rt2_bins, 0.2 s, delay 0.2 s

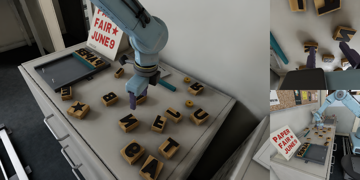R 606 -13 66, 0 0 -100, -97 -26 0, 60. Base. Camera 305 -266 434, 53 52 -67, 71 -70 2

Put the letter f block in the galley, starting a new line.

0 130 109 122 128 128 132 41 128 128 128
